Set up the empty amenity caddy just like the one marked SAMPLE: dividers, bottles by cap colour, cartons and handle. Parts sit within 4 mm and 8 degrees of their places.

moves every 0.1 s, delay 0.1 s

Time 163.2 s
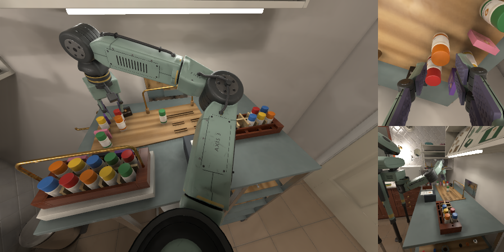C543 R424576354482597519426500433039e520544327 E492543

R500506501
R500510501
R501514500
R501515500
R500514500500501500484
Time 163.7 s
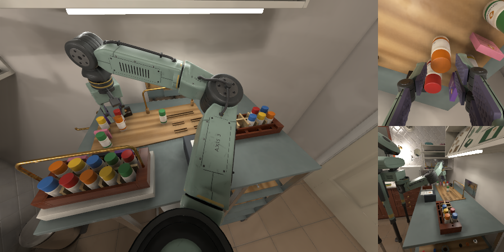C543 R424582354482597519426500433039e521547328 E492543

R500512500
R500508500
R500504500
hold
hold
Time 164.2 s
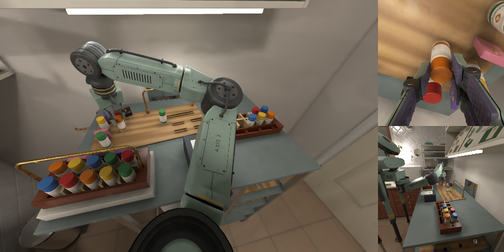C543 R424585354482596520425500434028e521548328 E492543

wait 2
R500495500
R501490500e499492497
R508487500
R517488500500501500500
R531491500499504500500
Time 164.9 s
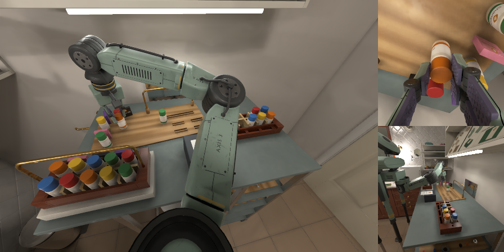C543 R428581354483597520425500434028e524546326 E492543

R542494500499509499500e532497486
R549495501498514499500e536496482
R552495501497517499500e535496480
R555495501498518499500e537498477
R556494502498518498500e536498475
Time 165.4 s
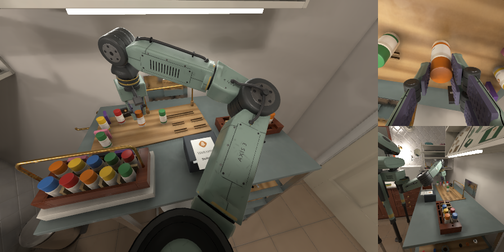C543 R454578354488597521411499455028e543545316 E492543

R555494502498517499500e533499474
R554494503499516499500e530500474
R554494504499516499500e528501474
R556494505499516499500e527501473
R554495506499514499500e524501473
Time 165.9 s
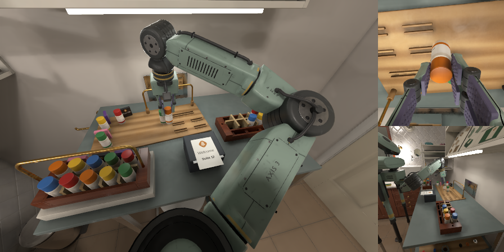C543 R484575356496598521401499484028e560546302 E492543

R555495506500514499500
R554495506500515499500
R554495507500515499500e517501475
R555495507501515499500e515500475
R555495506501515498500e513501477
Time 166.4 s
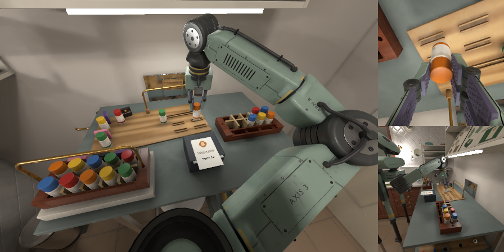C543 R513572360502598521401500511028e571547288 E492543

R556496506501516499500e511501478
R553496507501516499500e509500480
R555496507502517499500e508499482
R554496506502516499500e507500484
R554497507502516499500e505500486
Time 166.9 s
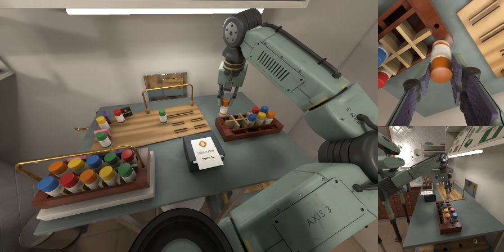C543 R543570363510597522409500541028e576548277 E492543

R552497507502514499500e504500489
R545499506502510499500e504502491
R535501504501505499500e503503494
R521505503
R509508502
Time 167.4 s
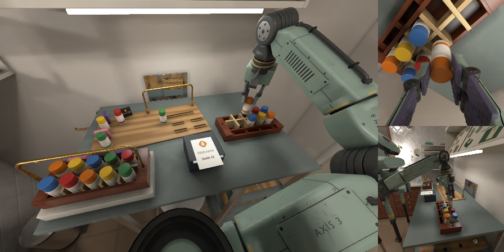C543 R565570366514597522416500555028e578549273 E492543

R503506501
hold
hold
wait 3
R499499500
hold
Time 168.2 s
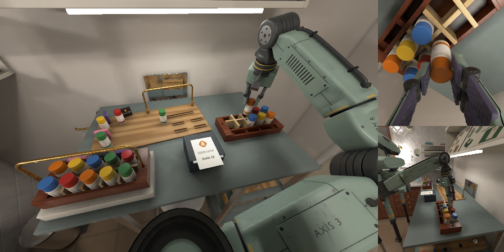C543 R566571366514597522416500554028e578550273 E492543

hold
hold
R500502499
R500505499500501501500
R500509500
R500512500499500501500
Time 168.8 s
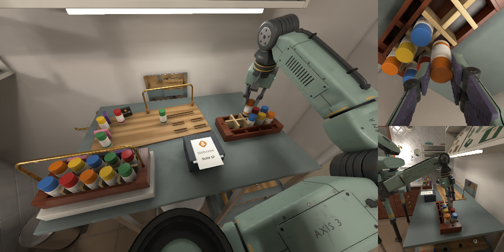C543 R565573366513597521417499555028e579551273 E492543

R500516500
R500518500
R500518500e504507495
R500516500
R500511500
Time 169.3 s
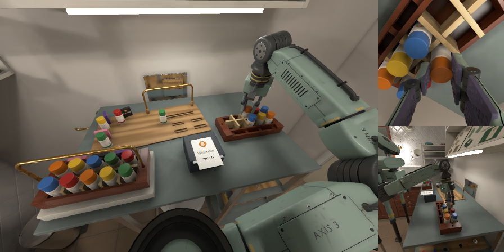C543 R565583366513597521416499555028e581556272 E492543

R500507500
R500504500
hold
hold
R500500500500500500510
R500500500500500500505
